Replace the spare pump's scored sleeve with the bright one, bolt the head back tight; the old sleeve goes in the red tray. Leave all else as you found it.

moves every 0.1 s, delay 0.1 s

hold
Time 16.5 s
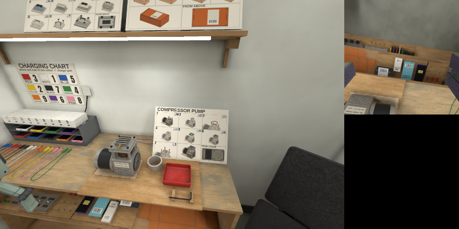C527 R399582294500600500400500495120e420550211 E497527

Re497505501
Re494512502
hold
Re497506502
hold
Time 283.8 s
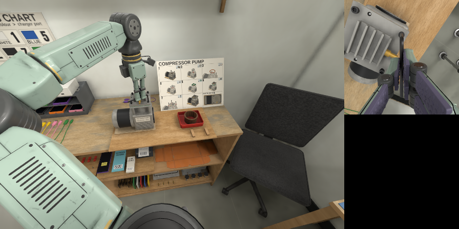C543 R463578367500600500582500443004e424536288 E489542

R516500495500444500500e501500502
R517500497500443499500e502503507
R518500501500443500500e502510513
R517501505500443500500e505506514
R515500509500443500500e508502514
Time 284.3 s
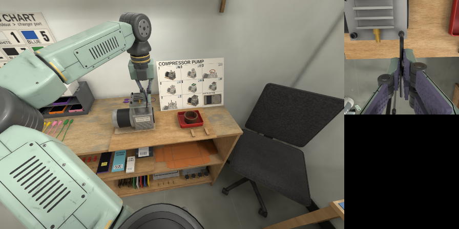C543 R472578366500600500590500543004e425538292 E489542

R513499511500444500500e509500513
R508501508500462500500e507499509
R503503503500484500500
R500504500
R500505500
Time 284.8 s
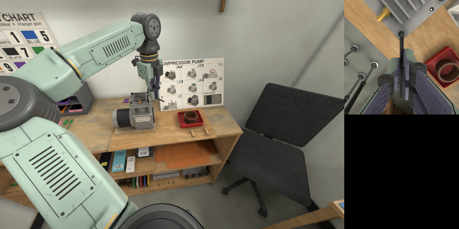C543 R476579370500600500553500585004e428538296 E489542

R500505500
hold
hold
R495501495500524499500
R489500490500548499500
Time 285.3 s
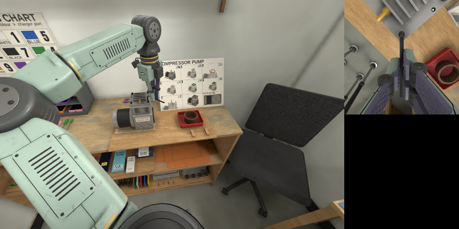C543 R476580369499600500557500582004e426539295 E489542

R485500490499557500500
R483500493499558501500
R482501497500559501500
R482501501500558500500e494509497
R483501505500558500500e497505499
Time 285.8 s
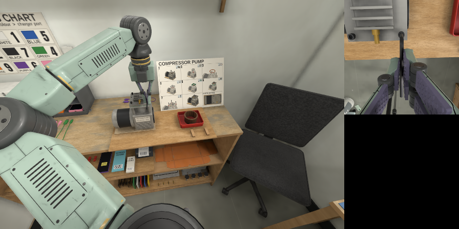C543 R467580366500600500600500491004e421548294 E489542

R484501508500558500500e499501499
R487501512500557500500e502500503
R489500515501559501500e504501507
R493500517501559501500e506498508
R496501517501558500500e507497509
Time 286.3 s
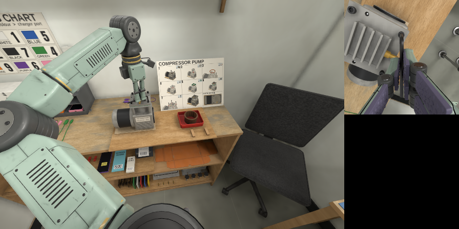C543 R460580372500600499529499404004e422549296 E489542

R500501518501557500500e509494509
R504501518501559500500e510499513
R508500517501559500500
R511501515501558500500e510499512
R514501512501558500500e510497511
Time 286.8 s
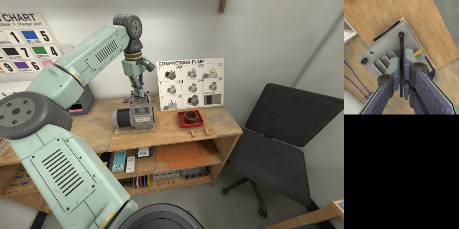C543 R461580380500600499437500422004e427548303 E489542

R516500509500558500500e509503511
R517501505500558499500
R517500502500554499500
R510497500500532500500
R501494500500503500500
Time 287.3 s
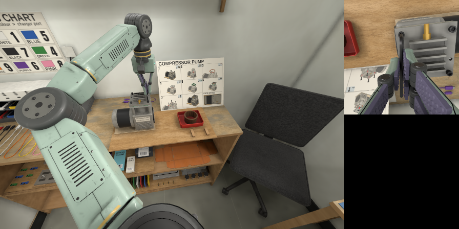C543 R469580383500600500401500513004e431550308 E489542

R492493499500475500500
R486497498500454500500
R484500495500444500500
R484500492500443500500
R486500489501443500500
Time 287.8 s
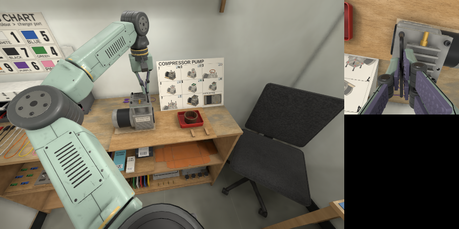C543 R464578382500600500415500448004e429546303 E489542

R489500486500443500500
R492500484500442500500
R496500483500443500500e492491482
R500500482500442500500
R503499483500442499500
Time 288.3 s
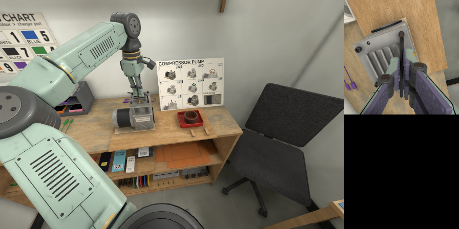C543 R459578373499600500514500401004e424540293 E489542

R507499484500443499500
R510500486500443500500e499491489
R512500489499444500500e500494494
R515500491499444499500e500499499
R516500494500444500500e500503504
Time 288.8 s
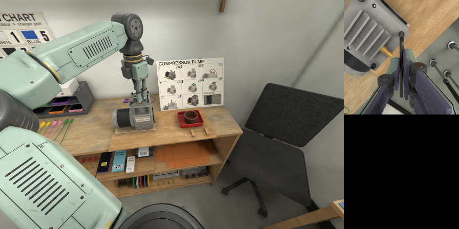C543 R464578367500600500589500454004e424536288 E489542

R517500498500444500500e502503507
R518500502500443500500e504504511
R517500505500443500500e506504513
R515500509500442500500e507505515
R513500511500444500500e508503514
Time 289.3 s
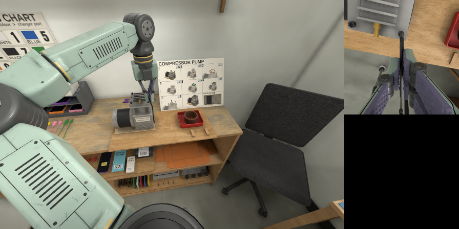C543 R474578368500600500578500563004e426538294 E489542

R508502508500464500500e504506511
R503503503500486500500e499509506
R500504500
R500505500
R500504500
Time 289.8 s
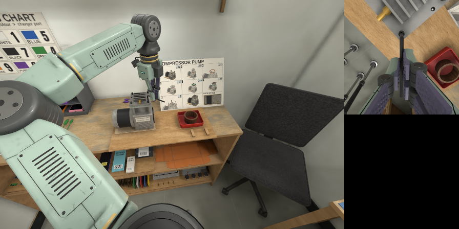C543 R476579370500600500553500585004e427540297 E489542

hold
hold
R495501495500524499500
R489501490500548499500
R485500490500559500500
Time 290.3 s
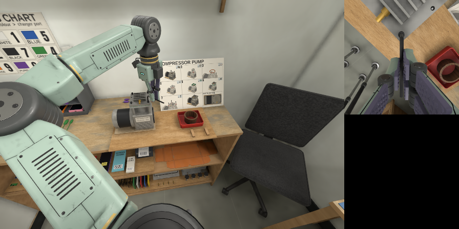C543 R475580368500600500572500570004e424544296 E489542

R483500493500558500500e490512494
R482500497500558500500e493507494
R482501501500558501500e494510497
R483501505500557501500e498503499
R484501508500556501500e499501499
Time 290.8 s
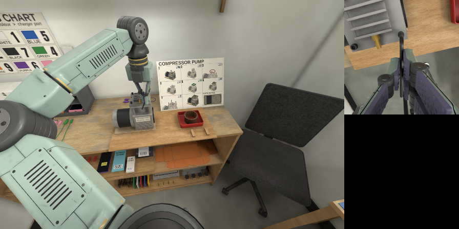C543 R466580366500600500595500470004e420549294 E489542

R487501511501556500500e501499501
R489501514501557500500e503498504
R492501517500559500500e507492506
R496500518501557501500e508496510
R500500518501559500500e508505514
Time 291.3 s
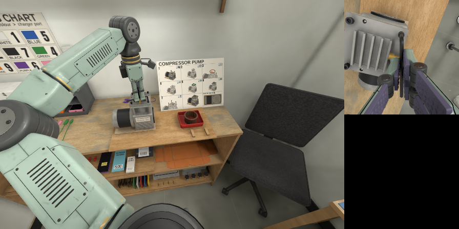C543 R459580374500600499510499400004e423548296 E489542

R503501518501558500500e510500513
R507501517501558500500e511497513
R511500515501558500500
R514501512501557500500
R516501510500558500500e510498510
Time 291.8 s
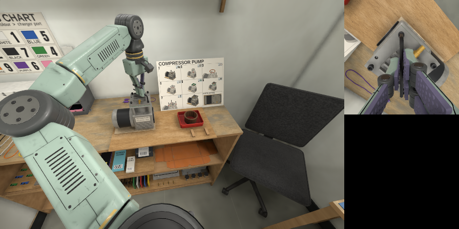C543 R463580382500600500417500444004e428549304 E489542

R517501506500558500500e509495507
R517500503500556499500
R511497500500533499500
R504494500500509499500
R501493500501498500500
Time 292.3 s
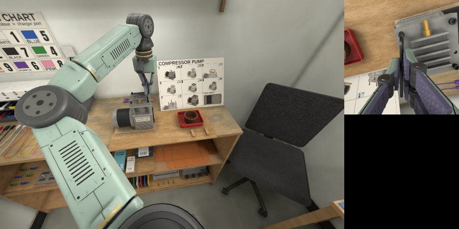C543 R469580383500600500401500514004e431548307 E489542

hold
hold
hold
R491497500500476500500
R483495500500452500500
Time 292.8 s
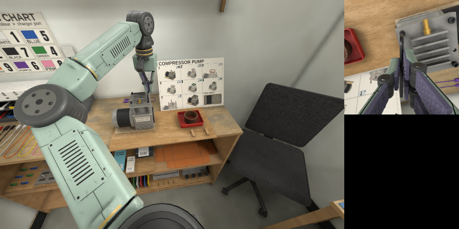C543 R468578384500600500400500498004e431547307 E489542

R480494497500443499500
R481495494500443499500
R484494491500443500500
R487495489500443500500
R488495488500442500500
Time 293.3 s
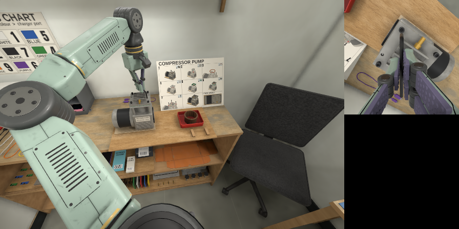C543 R459575380500600500453500412004e428541299 E489542

R489497488499442500500
R491498489499443500500
R493499491500443500500e495494489
R496500493500443500500e496497492
R499501495500442500500e497501496
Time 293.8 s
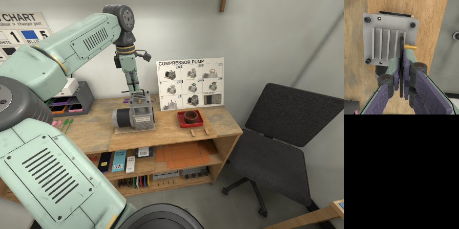C543 R455574375500600500555500417004e426536292 E489542

R502500498500442500500e499500497
R505500500500443500500e500502502
R507500503500443500500e504498504
R508500506500442500500e505501508
R509499510500441500500e508499510
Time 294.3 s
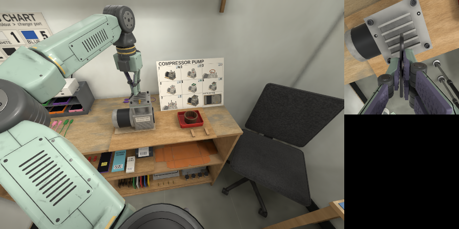C543 R457574375500600500600500498004e427536294 E489542

R508500513500442500500e509500513
R506500517500443500500e510501515
R504500520500442500500e513498515
R502501522501442500500e514499516
R501501522501441501500e513504516
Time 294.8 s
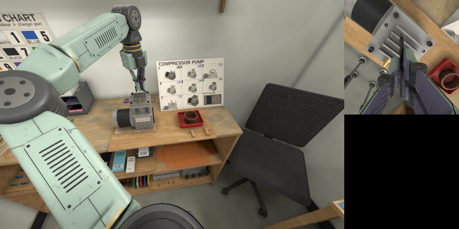C543 R460574385500600500540500592004e433536302 E489542

R499501521500442500500
R496502520500442500500
R493502519501442501500
R491502518501445501500
R492502512501466500500
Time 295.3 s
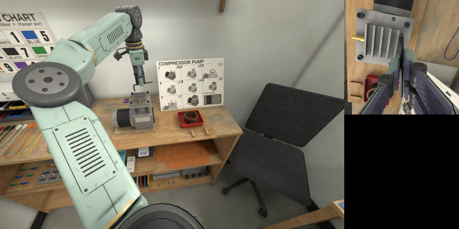C543 R458575394500600500448500585004e441536309 E489542

R495502505500488500500
R498501501
hold
hold
R494503500500499500500
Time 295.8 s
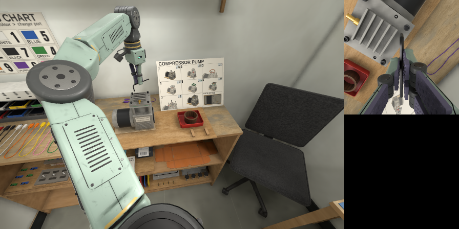C543 R456576397500600500432500573004e442536310 E489542

R489505500
R490505500
R497504500
R500505500
R500505500
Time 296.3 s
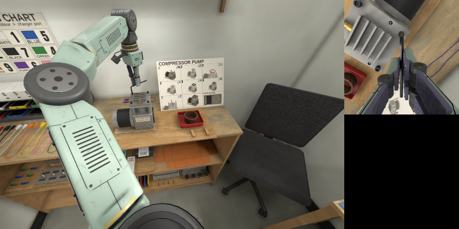C543 R453578397500600500431500572004e440537310 E489542

R500504500
hold
hold
R504501494501524500500
R508500487500549500500
R506500483500559500500
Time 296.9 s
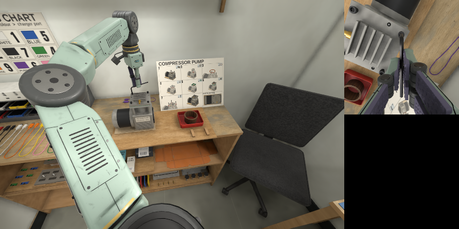C543 R455579394499600500459499591004e438538307 E489542

R503500482499560499500
R498500482499559499500
R495501482499559500500
R491501484500559500500
R488500487499558500500
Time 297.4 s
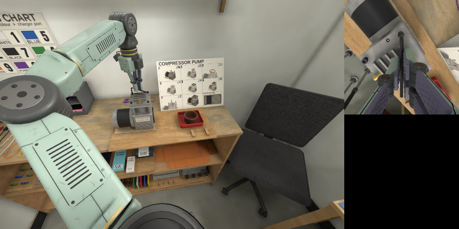C543 R453579384500600501572499570004e429541300 E489542

R485500490499558500500
R483501493500558501500
R482501497500559501500
R481501501500559501500
R482501505500558500500
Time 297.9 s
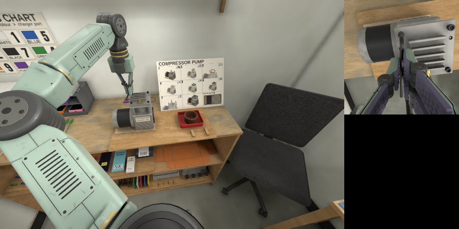C543 R445579381500600500598500480004e424547298 E489542

R484501509500559500500
R487500512500558501500
R490500515501558501500
R493501517501560500500e511497513
R496501518501560500500
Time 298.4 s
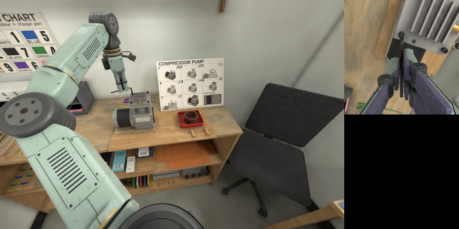C543 R438579388501600499528499404004e428549304 E489542

R501500519501560501500
R504500518501559501500
R508501517501559500500
R511501515500558500500
R515501512500558500500
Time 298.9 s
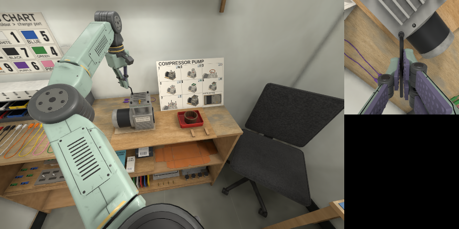C543 R441579397500600499420499440004e436550312 E489542

R516500509501555500500
R509497504501531500500
R501494501500504500500
R493494497500475499500
R487497493500454500500
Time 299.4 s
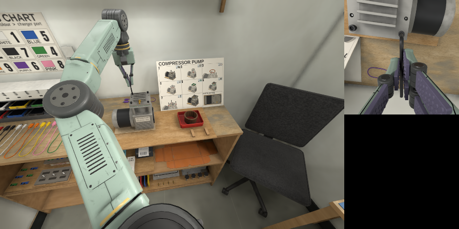C543 R443577399500600500408500460004e438549314 E489542

R486500489500444500500
R489500487500442500500
R492500484500442500500
R495499482500442500500
R499499482500443499500
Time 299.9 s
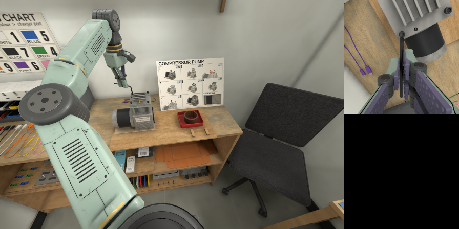C543 R438577390499600500500500400004e431548306 E489542

R502500483500443499500
R506500484500443499500
R509500486500444499500
R513500488499444499500
R515500490499441499500
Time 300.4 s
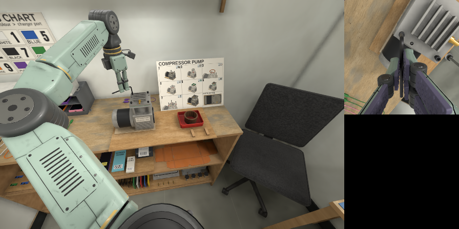C543 R442577382500600500587500451004e426544298 E489542

R517499494500443500500
R517500497500443500500e502496500
R518500501500442500500
R517500505500442499500
R515499509500443499500
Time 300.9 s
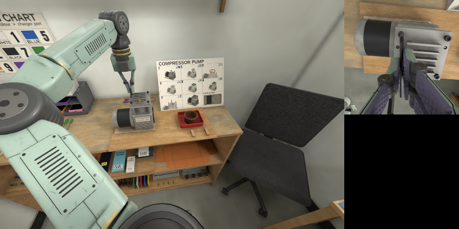C543 R451577382500600500590500544004e428540298 E489542

R513500512500443500500
R510500514500442500500
R508500514500447500500
R504500510500466500500
hold
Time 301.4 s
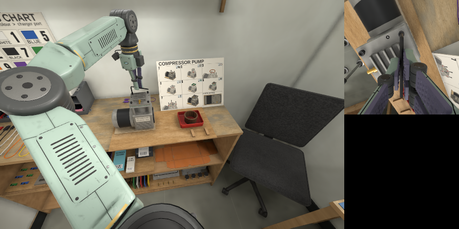C543 R456577389500600499518501598004e435536303 E489542

R500499500501498500500
hold
R500500500
hold
hold
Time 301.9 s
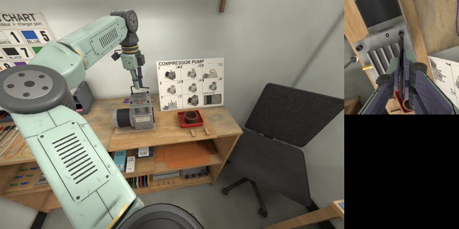C543 R456577389500600500518500598004e435536303 E489542

R500501500
R500503499
R499505500
R499506500
R500504500
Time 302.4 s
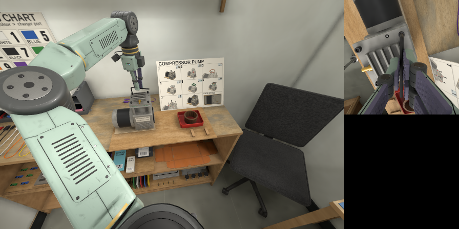C543 R455579389500600500518500598004e434536303 E489542

hold
hold
R497501493500524500500
R494501487500548500500
R490501485499558500500
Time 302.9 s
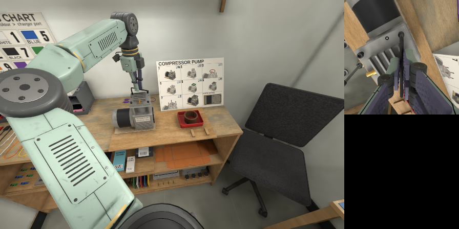C543 R454579385500600501559499581004e431538300 E489542

R487501487499559500500
R484501490499558500500
R483501494500557500500
R482501498500559501500
R482501502500558501500
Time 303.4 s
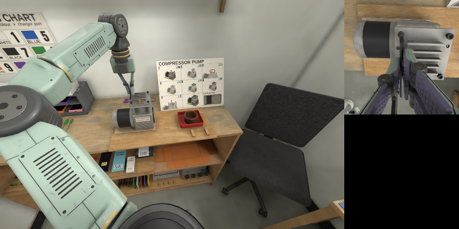C543 R446579381501600500600499498004e425544297 E489542

R482501506500559501500
R484501509500559500500
R487501513500559501500
R489501515501559501500
R493501517501558500500
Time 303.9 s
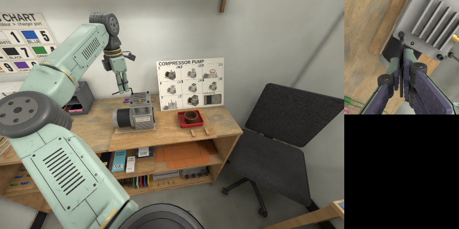C543 R438579387500600500535500406004e427548302 E489542

R497501518501559500500
R501500518501558501500
R505500518501558501500
R508501517500559500500
R511501515500559500500
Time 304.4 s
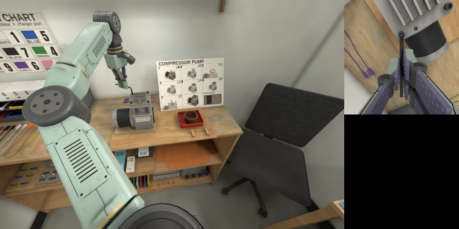C543 R439579395500600500443500418004e434550311 E489542

R514501512500559500500
R515500508501554500500
R509497504501531499500
R501494501500503499500
R493494497500474500500
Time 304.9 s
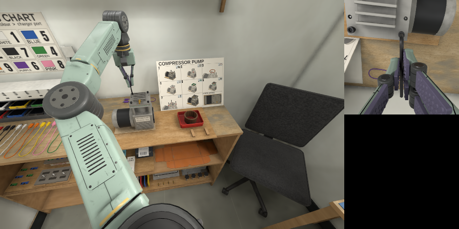C543 R444578399500600500405500468004e439550315 E489542

R488497493500453500500
R486500489500444500500
R487500486500443500500
R491500484500442500500
R495499483500443499500
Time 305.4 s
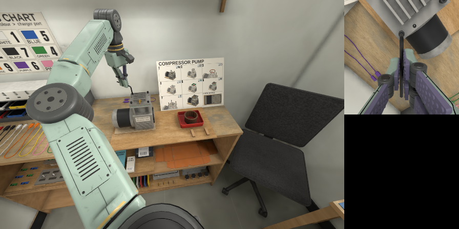C543 R438578392499600500479500402004e432548308 E489542

R499499482500442499500
R503500482500442499500
R507500484499443500500e490499486
R509500485499443500500
R513500488500443499500
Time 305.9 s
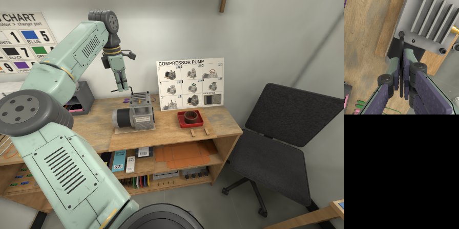C543 R440578384499600500567500426004e426547300 E489542

R515500490500442499500
R516500494500443499500
R517500498500443500500
R517500501500442500500
R517499505500443499500
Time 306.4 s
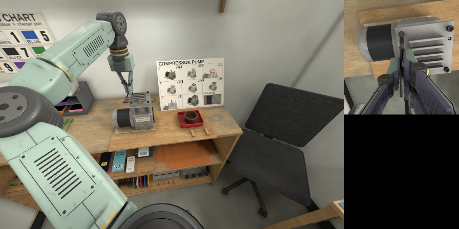C543 R450578382499600500594500534004e426542298 E489542

R515500508500444499500
R514500512500443500500
R511500514500443500500
R508499515500446500500
R503501509501467500500
